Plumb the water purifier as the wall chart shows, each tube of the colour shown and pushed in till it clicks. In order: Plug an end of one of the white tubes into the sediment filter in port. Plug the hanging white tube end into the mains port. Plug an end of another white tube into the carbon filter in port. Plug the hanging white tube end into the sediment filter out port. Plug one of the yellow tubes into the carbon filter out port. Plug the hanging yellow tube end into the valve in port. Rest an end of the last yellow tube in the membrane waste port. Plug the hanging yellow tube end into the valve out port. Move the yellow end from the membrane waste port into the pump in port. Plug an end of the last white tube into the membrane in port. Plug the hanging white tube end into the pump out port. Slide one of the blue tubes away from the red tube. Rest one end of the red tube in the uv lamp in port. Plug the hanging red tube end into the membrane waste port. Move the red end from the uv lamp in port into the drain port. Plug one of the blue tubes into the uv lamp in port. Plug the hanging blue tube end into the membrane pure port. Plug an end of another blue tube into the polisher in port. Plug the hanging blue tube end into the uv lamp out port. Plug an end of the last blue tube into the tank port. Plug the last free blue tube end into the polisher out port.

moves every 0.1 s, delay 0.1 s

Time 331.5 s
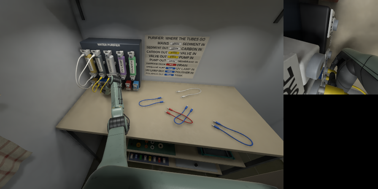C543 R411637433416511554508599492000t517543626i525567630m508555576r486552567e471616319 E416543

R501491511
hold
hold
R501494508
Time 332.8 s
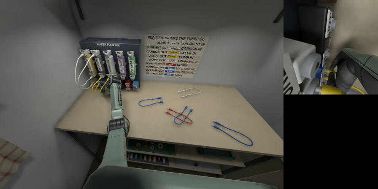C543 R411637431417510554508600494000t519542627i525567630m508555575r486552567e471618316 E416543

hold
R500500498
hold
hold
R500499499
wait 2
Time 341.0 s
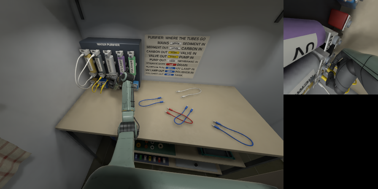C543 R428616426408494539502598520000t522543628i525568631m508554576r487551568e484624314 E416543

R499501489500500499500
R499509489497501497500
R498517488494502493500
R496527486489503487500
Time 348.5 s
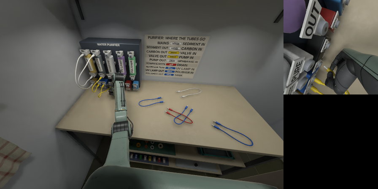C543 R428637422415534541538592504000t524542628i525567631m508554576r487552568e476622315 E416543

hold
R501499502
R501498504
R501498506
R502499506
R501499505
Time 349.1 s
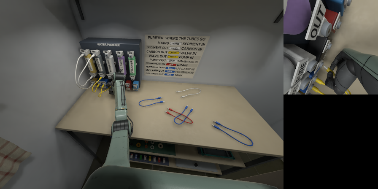C543 R428636424415534541538592504000t524542628i525567631m508554576r487552568e476620316 E416543

R501500503
hold
hold
hold
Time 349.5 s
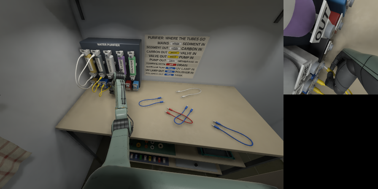C543 R428636425415534541538592504000t524542628i525567631m508554576r487552568e476619317 E416543

hold
hold
hold
R500499498
R500499495
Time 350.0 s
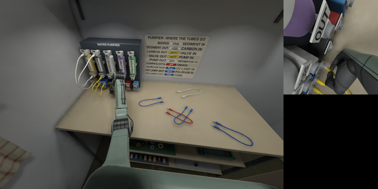C543 R428636425415534541538592504000t524542628i525567631m508554576r487552568e476619317 E416543

R499500493
R499500492t502525484i506475480
hold
R500501498
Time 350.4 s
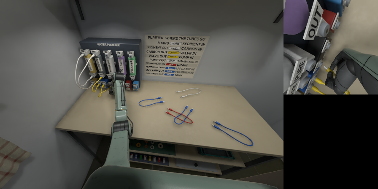C543 R428636422415534541539592504000t523542628i525567631m508554576r487552568e476622315 E416543

hold
hold
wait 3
R498502502
R497505504
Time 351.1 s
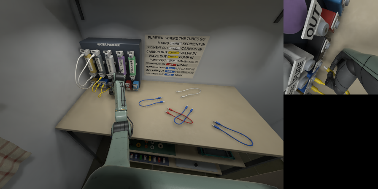C543 R428637422415534541538592504000t523542628i525567631m508554576r487552568e476622315 E416543

R498505505
R500503506
R500501506
R501500504
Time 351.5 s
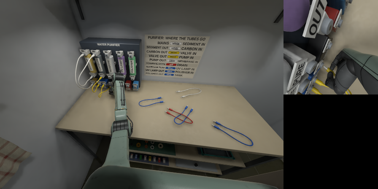C543 R427638424415534541538592504000t523542628i525567631m508554576r487552568e476620316 E416543

hold
hold
hold
hold
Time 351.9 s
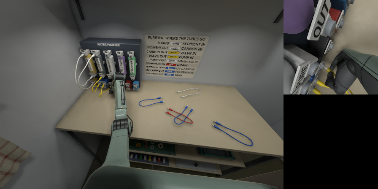C543 R427638426415534541538592504000t523542628i525567631m508554576r487552568e476619317 E416543

hold
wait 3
R501500500499501501500
R502499500498502502500
R503498500498503503500
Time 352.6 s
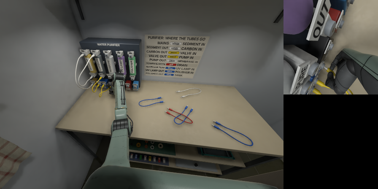C543 R427638426415533541538592503000t523542628i525567631m508554576r487552568e476619317 E416543

R504497500498504504500
R505497499498504503500
R505497500498503503500
R504498502499502502500
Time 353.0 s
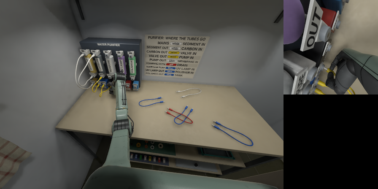C543 R429637425416531545534594498000t522542628i525567631m508554576r487552568e477620316 E416543

R502499504
R501499506
R501498508
R500499508
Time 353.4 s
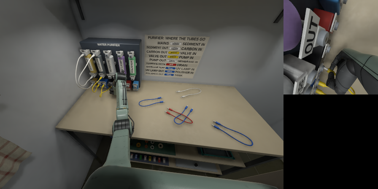C543 R430637426416530546532595496000t520543628i525567631m508554576r487552568e477620317 E416543

R499500507t509524486
R499501506
hold
hold
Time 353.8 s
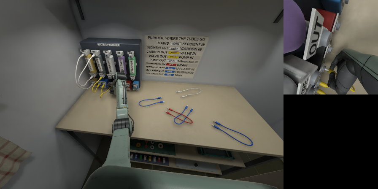C543 R429637428417530546532595496000t517543627i525567630m508554576r487552568e477619318 E416543

hold
hold
hold
R499500500
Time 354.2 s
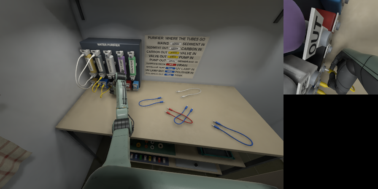C543 R429637428417530547532595497000t517543627i525567630m508554576r487552568e477619318 E416543

R499500494
R498500487t511524487
R497499481
R497500481
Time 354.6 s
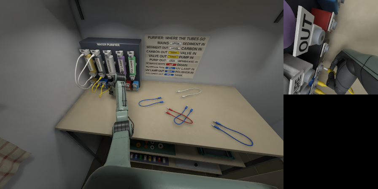C543 R429637423417530547532595496000t521543627i525567631m508554576r487552568e477622315 E416543

R497500486
hold
R500500498
hold
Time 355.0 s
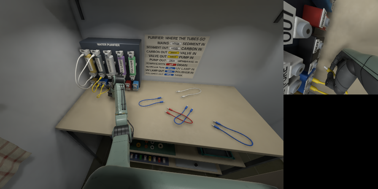C543 R428637418417530546532595497000t523542628i525567630m508554576r487552568e476626311 E416543

hold
R501500500
hold
hold
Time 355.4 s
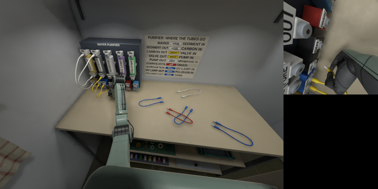C543 R428637418416530546532595497000t524542628i525567630m508554576r487552568e477626312 E416543

hold
hold
hold
hold
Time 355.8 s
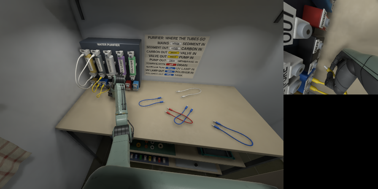C543 R428637418416530546532595497000t524541628i525567630m508554576r487552568e477626312 E416543

Rt503519490i504482488
Rt501506498i501494497
Rt500499500i501500500
R500500500i500501500
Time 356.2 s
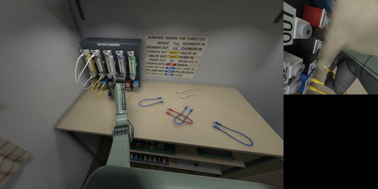C543 R428637418416530546532595497002t525540630i525567630m508554576r487552568e477626312 E416543

Rt499500499
Rt499500499i499501499
Rt500498499i500503499
Rt499494500i499509500m500499506r500498505
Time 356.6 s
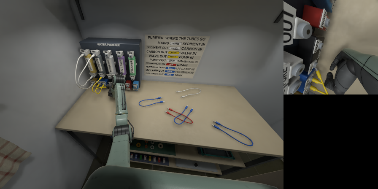C543 R428637418416530546532595497003t524539629i524569630m508554576r487552568e477626312 E416543

Rm500498509r500497508
Rt498498500m500498509r500497508
Rm500500507r500499506
Rt499501500m500501505r500500504
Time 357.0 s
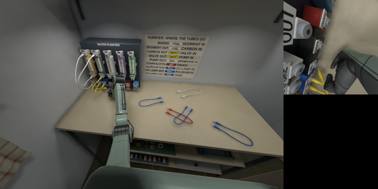C543 R428637418416530546532595497011t523534629i524577630m508552586r487548577e477626312 E416543

R501499499
R504498498
R508496496r500500501
R511490494500500499500
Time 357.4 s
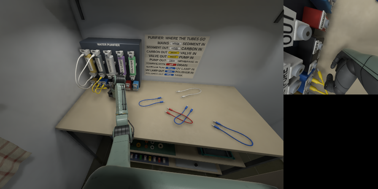C543 R429636418416530546532595497011t523535629i524577630m508553589r487549579e477627311 E416543

R512486492501498497500
R509486492504495491500
R506490493506492485500
R504497496508489480500
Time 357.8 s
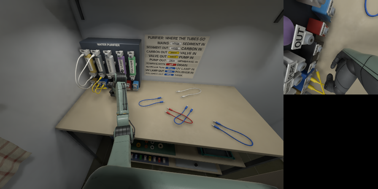C543 R434631414417536543541591502011t523535629i524577630m508553589r487549580e478627311 E416543

R504503498510488476500
R504504498511487474500
R504504498510487474500
R504504498510487474500
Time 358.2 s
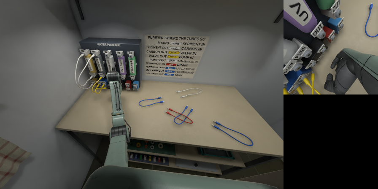C543 R437633413427559535568569525011t523535629i524577630m508553589r487549580e473627311 E416543

R503505498510487474500
R502505497510487473500
R503504497510487474500
R503505497510488475500
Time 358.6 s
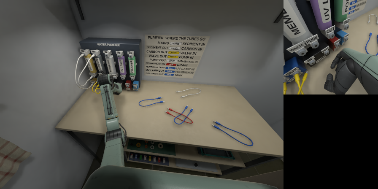C543 R439636412449579533581533548011t523535629i524577630m508553589r487549580e467629307 E416543

R502504498509489477500
R501503498507492483500
R501502499504495490500
R500501499502498495500
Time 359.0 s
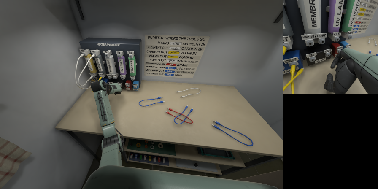C543 R441638411469588536578502562011t523535629i524577630m508553589r487549580e464635301 E416543

hold
hold
hold
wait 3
R498499500498502503500
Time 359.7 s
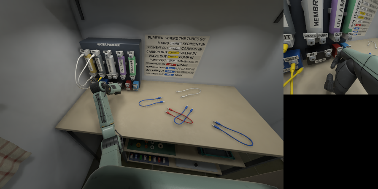C543 R441638411471588537578499563011t523535629i524577630m508553589r487549580e463635300 E416543

R495497500495506507500
R490494501491511512500
R486492500488515516500
R485490500487516518500
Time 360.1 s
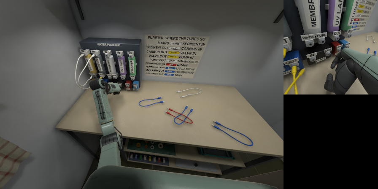C543 R439637411465588533583512555011t522535629i524577630m508553589r487549580e462631304 E416543

R486491499488515518500
R490493499490512514500
R493495500493508509500
hold
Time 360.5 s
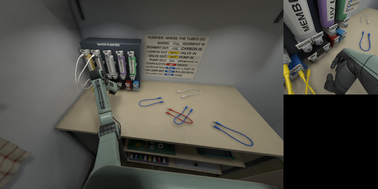C543 R432633410450582528585542531011t523535629i524577630m508553589r487549580e460620312 E416543

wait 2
R500500499500500500500
hold
Ri500501501
Rt500497505i498505507
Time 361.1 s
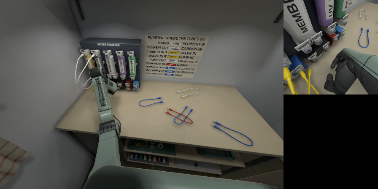C543 R431632410448581528585546527011t523535629i524577630m508553589r487549580e460618313 E416543

Rt500484516i497519517
Rt500471519i496536517
Rt499461512i499535509
Rt499469503i500525500
